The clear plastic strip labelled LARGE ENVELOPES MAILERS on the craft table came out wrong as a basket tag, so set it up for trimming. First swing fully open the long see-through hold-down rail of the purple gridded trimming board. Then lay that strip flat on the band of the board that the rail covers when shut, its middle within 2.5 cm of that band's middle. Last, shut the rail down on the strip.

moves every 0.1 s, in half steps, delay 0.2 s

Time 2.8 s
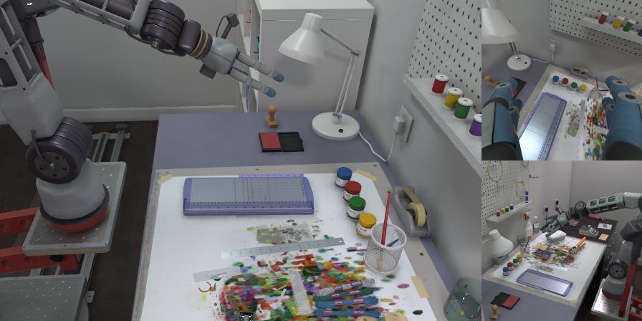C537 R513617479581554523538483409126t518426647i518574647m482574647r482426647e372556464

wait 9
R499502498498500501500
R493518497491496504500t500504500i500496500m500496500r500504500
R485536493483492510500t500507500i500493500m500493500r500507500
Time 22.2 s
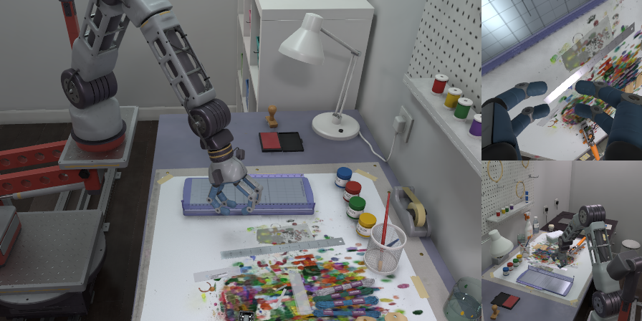C537 R502695448530591472582461459036t518474631i518526630m482526630r482474631e434572511

R473508433518552494500
R474512437522550499500
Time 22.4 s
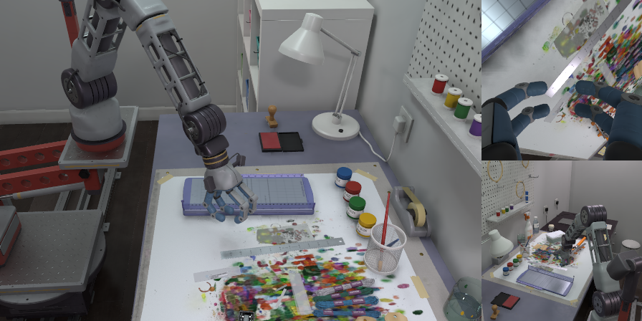C537 R499696440529591471569460439036t518474631i518526630m482526630r482474631e433574506

R475520439525546507500
R478524442528544512500
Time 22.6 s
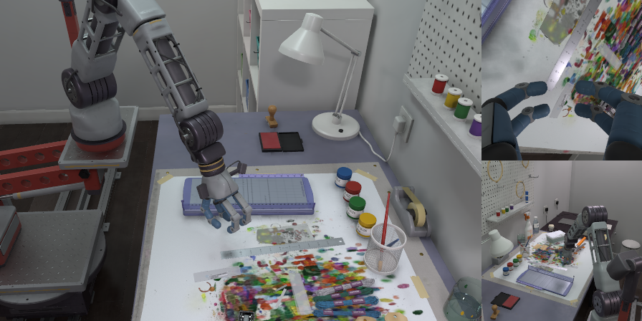C537 R496696433525593473556463425036t518474631i518526630m482526630r482474631e433577501

R481530447532540516500
R485538452533536521500
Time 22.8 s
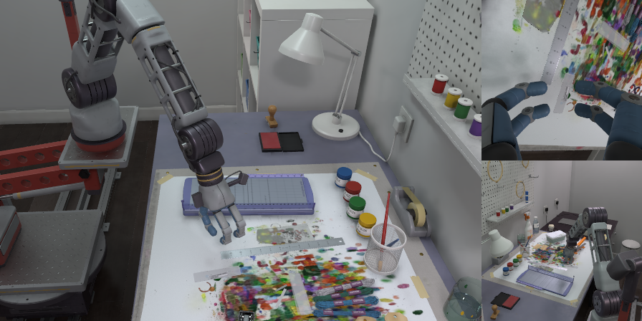C537 R494699427519596478544472414036t518474631i518526630m482526630r482474631e435582496

R490548463527528520500
R492552471520522517500
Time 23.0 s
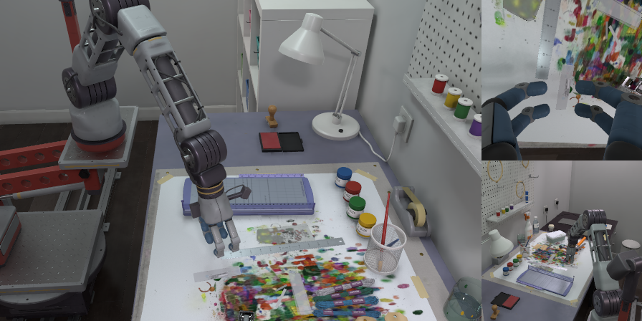C537 R492701424513598485535481408036t518474631i518526630m482526630r482474631e436585493

R494546485511512509500
R498536494
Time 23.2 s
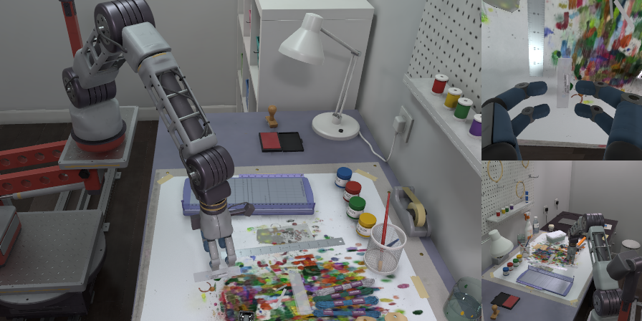C537 R491706420505600495526494404036t518474631i518526630m482526630r482474631e439593486

R500518500500500500500
R501508502
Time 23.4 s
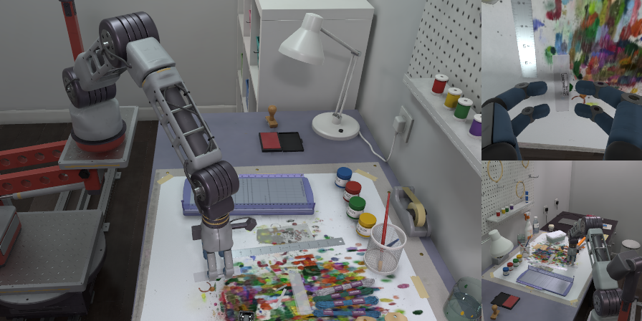C537 R490711418500600500521500402036t518474631i518526630m482526630r482474631e441598482

hold
R500500500
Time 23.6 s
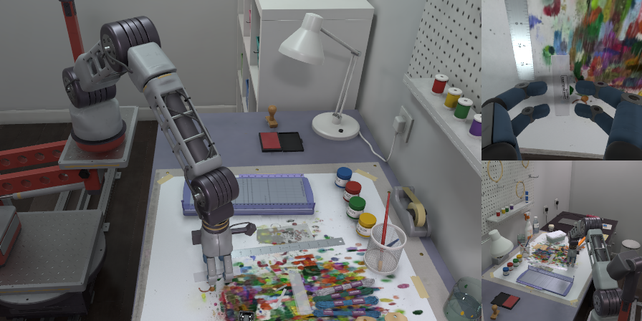C537 R490713418500600500521500402036t518474631i518526630m482526630r482474631e442600481

hold
R500502500
R500506500
R500510500
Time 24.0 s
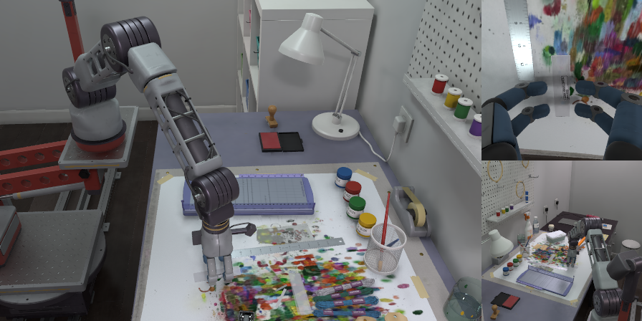C537 R490713418500600500521500402036t518474631i518526630m482526630r482474631e442600481

R500510500
R500510500
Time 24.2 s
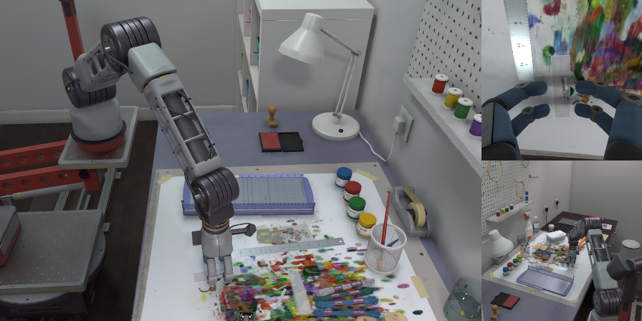C537 R490714418500600500521500402036t518474631i518526630m482526630r482474631e442600481

R500510500
R500512500
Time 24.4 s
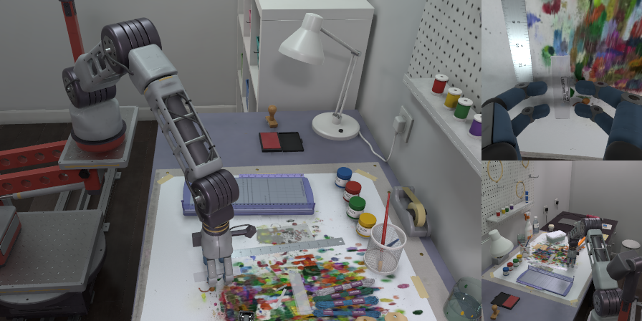C537 R490715418500600500521500402036t518474631i518526630m482526630r482474631e442600481

R500510500
R500512500
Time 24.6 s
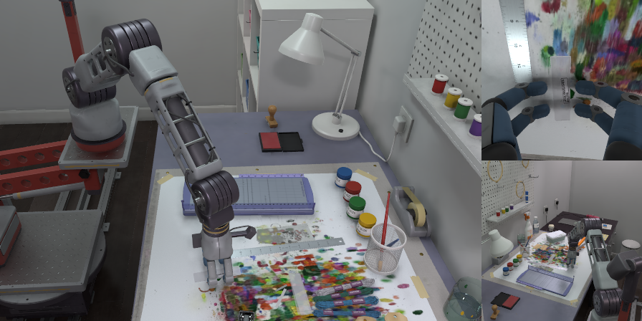C537 R490716418500600500521500402036t518474631i518526630m482526630r482474631e442601481

R500512500
R500512500
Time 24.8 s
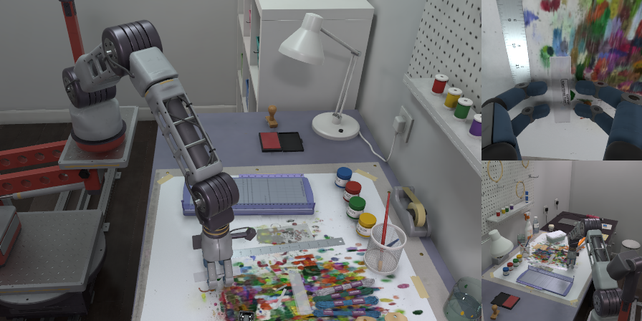C537 R490717418500600500521500402036t518474631i518526630m482526630r482474631e443602480

R500500500
hold
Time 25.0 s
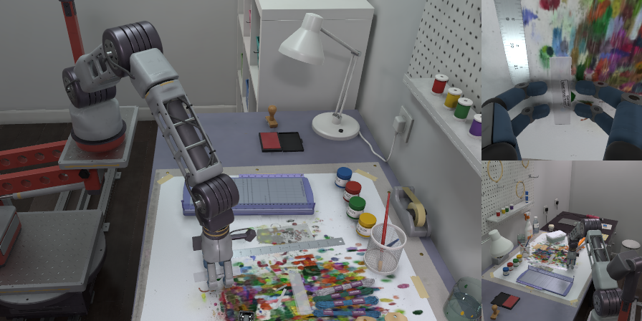C537 R490717418500600500521500402036t518474630i518526630m482526630r482474630e443602480

Rt500501501
hold
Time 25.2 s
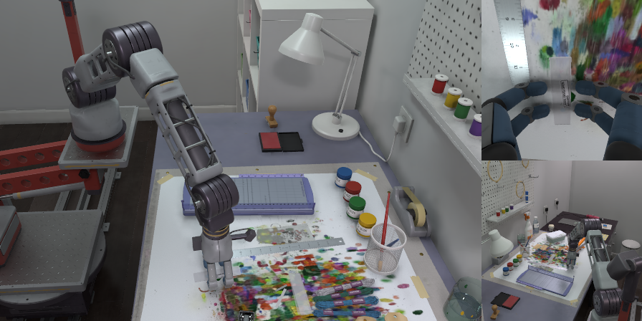C537 R490717418500600500521500402036t518474630i518526630m482526630r482474630e443602480

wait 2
R500502500
R500504500
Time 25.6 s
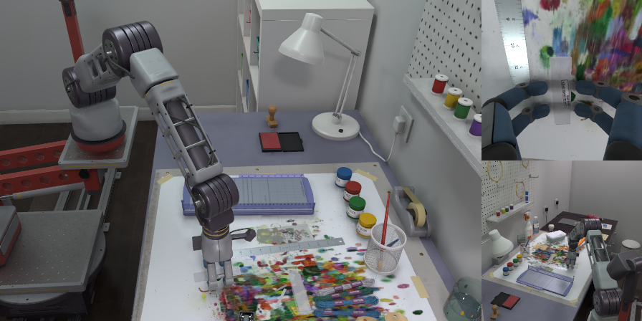C537 R490717418500600500521500402036t518474630i518526630m482526630r482474630e443602480

hold
Rt500499499
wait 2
R500504500t500503500i500497500m500497500r500503500
Rt500505500i500495500m500495500r500505500
hold
Rt500503501i500496501m500495501r500504501
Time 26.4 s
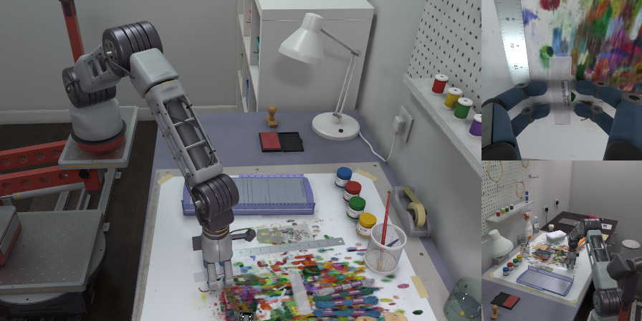C537 R490718418500600500521500402034t518475630i518525630m482525630r482475630e443602480

Rt500502501i500496501m500496501r500504501
Ri500496501m500495501r500504501
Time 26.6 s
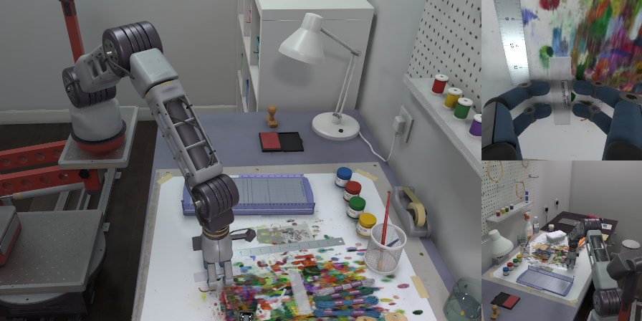C537 R490718418500600500521500402028t518478630i518522630m482522630r482478630e443602480

Rt500503500i500495500m500495500r500505500
Rt500503500i500495500m500495500r500505500
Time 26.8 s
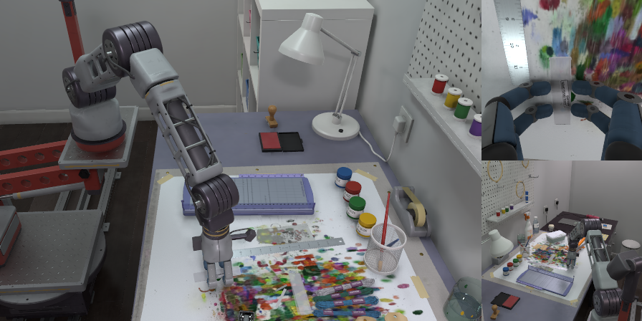C537 R490717418500600500521500402025t518479630i518521631m482520631r482480630e443602480

Rt500504500i500498500m500499500r500501500
Rt500500499i500498499m500497499r500503499
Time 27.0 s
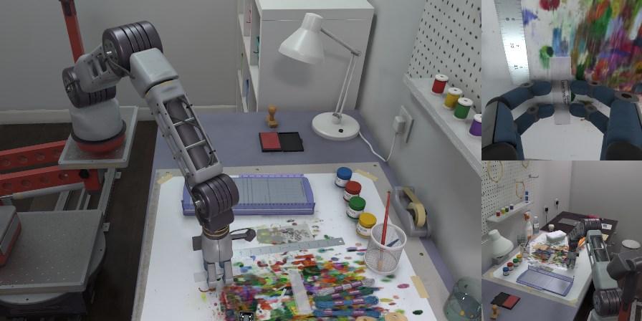C537 R490717418500600500521499402021t518481631i518518631m482518631r482481631e443602480

R500502500i500497498m500497498r500503498
R500496500
R500486500
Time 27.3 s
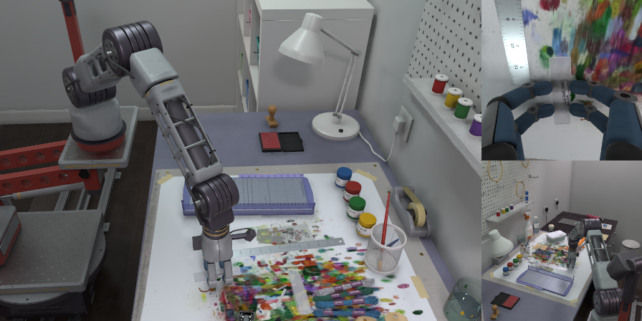C537 R490717418500600500521499402021t518481631i518518631m482518631r482481631e443602480

R500474500i500498499
R500474500
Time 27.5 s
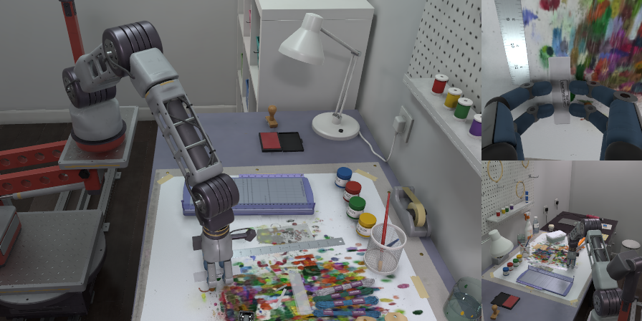C537 R490717418500600500521500402021t518480630i518517631m482518631r482481631e443602480

hold
hold
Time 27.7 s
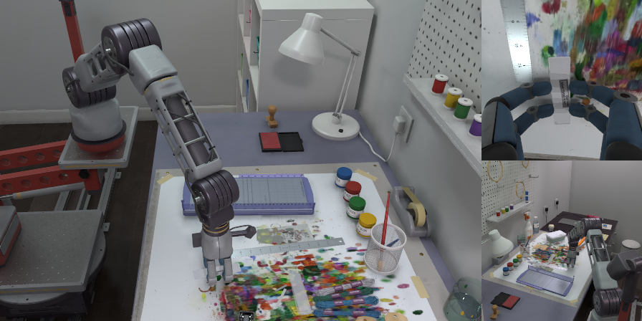C537 R490714418500600500521500402021t518480630i518517630m482518631r482481631e442601481

hold
R502478503496500498500
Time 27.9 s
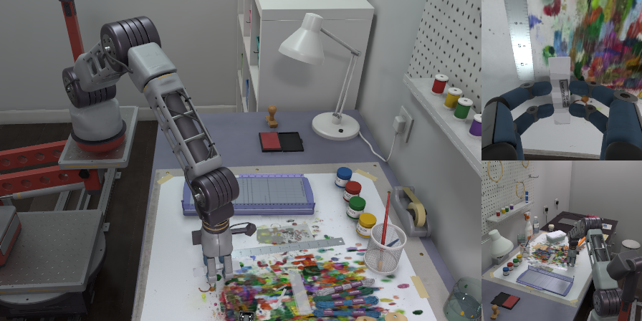C537 R490713418500600500521500402021t518480630i518517631m482518631r482481631e442600481

R503456510490500493500
R507438527479502481500
R510442545469502471500
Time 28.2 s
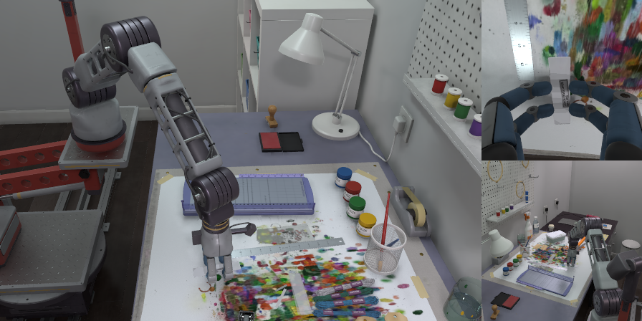C537 R490712418501600499521499402021t518480630i518517631m482518631r482481631e441599482

R515444568466504468500
R518456583473506470500
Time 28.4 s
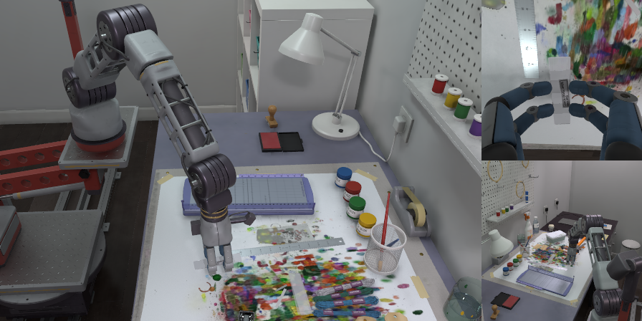C537 R491706420506600492520491402021t518480630i518517631m482518631r482481631e439592487

R524470594482506476500
R526484597493506483500
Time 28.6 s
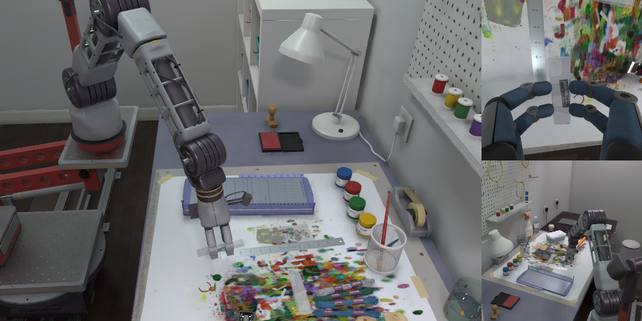C537 R492700426517596480517477404021t518480630i518517631m482518631r482481631e435582496

R530492599502506489500
R530498599507506492500
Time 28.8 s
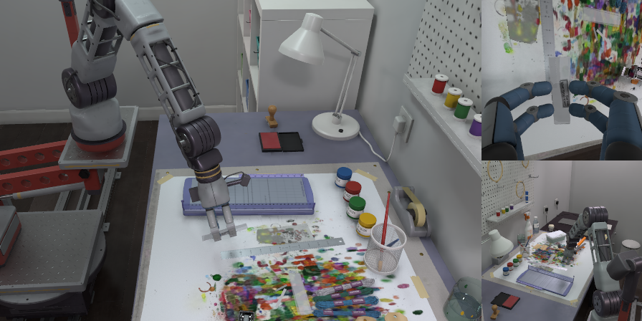C537 R495697435525593473512469406021t518480630i518517631m482518631r482481631e432575504

R530502599510506497500
R530506599514506502500
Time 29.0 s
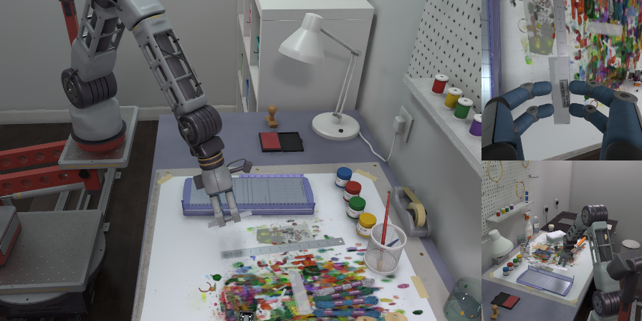C537 R498696445528592472509468406021t518480630i518517631m482518631r482481631e432572509

R529512598519506509500
R530520595522506516500
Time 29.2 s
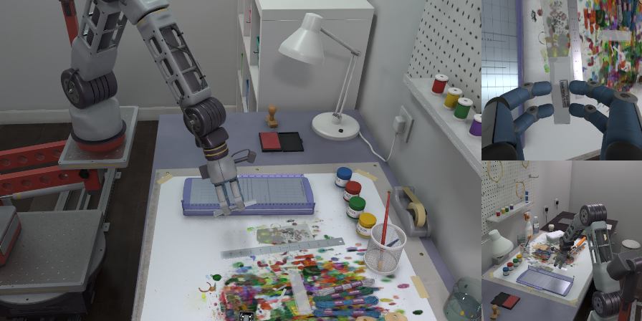C537 R501696455529592474506471404021t518480630i518517631m482518631r482481631e433571514

R530530589524506527500
R529540580528506534500
